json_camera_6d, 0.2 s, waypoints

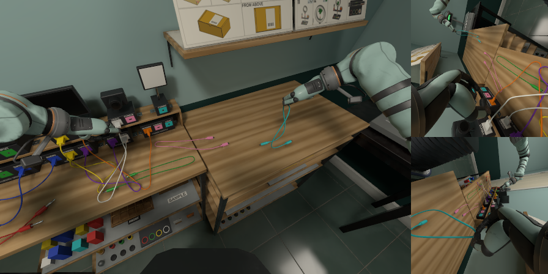R 277 -115 521, -18 18 97, -94 25 -22, 0, tips 15 31 91, 16 42 91, 6 38 54. L -292 1 452, -17 29 94, -93 27 -25, 10, tips 14 -23 90, 15 -56 91, 6 -37 62. Base. Head 0 41. Camera 1366, 0 -66 -75
{"right": {"position": [0.277, -0.115, 0.521], "rotation": [0.282, 0.952, -0.122, -0.943, 0.252, -0.218], "gripper": 0.000, "thumb": [0.015, 0.031, 0.091], "index": [0.016, 0.042, 0.091], "middle": [0.006, 0.038, 0.054]}, "left": {"position": [-0.292, 0.001, 0.452], "rotation": [0.330, 0.917, -0.225, -0.929, 0.273, -0.250], "gripper": 0.010, "thumb": [0.014, -0.023, 0.090], "index": [0.015, -0.056, 0.091], "middle": [0.006, -0.037, 0.062]}, "base": [0.000, 0.000, 0.000], "head": [0.000, 0.721]}

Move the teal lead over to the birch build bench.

{"right": {"position": [0.249, -0.084, 0.537], "rotation": [0.307, 0.940, -0.145, -0.934, 0.269, -0.236], "gripper": 0.000, "thumb": [0.016, 0.035, 0.089], "index": [0.017, 0.038, 0.089], "middle": [0.006, 0.038, 0.053]}, "left": {"position": [-0.292, 0.000, 0.452], "rotation": [0.330, 0.917, -0.225, -0.929, 0.273, -0.249], "gripper": 0.011, "thumb": [0.014, -0.023, 0.090], "index": [0.015, -0.056, 0.091], "middle": [0.006, -0.037, 0.062]}, "base": [0.000, 0.000, 0.000], "head": [0.001, 0.721]}
